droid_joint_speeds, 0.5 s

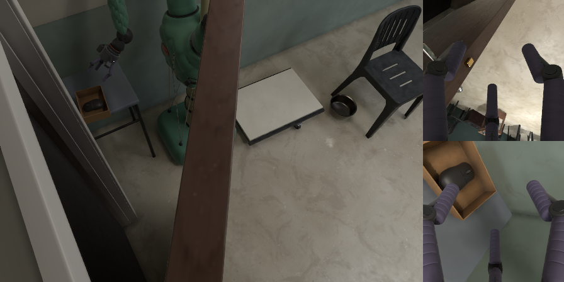R joints -6 24 56 96 20 -48 62, 545 -74 955, 76 5 -65, 64 5 76, 83. L joints 51 -13 13 148 67 -12 25, 216 434 1068, 21 27 -94, -48 -81 -34, 71. Torso joints 355. Camera 634 1074 2230, -28 -38 -88, -86 50 6

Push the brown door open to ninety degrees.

[0.00, 0.00, 0.00, 0.00, 0.00, 0.00, 0.00, 0.18, -0.58, -0.10, 0.42, -0.43, 0.45, -0.60, -0.61, 0.30, 0.000]
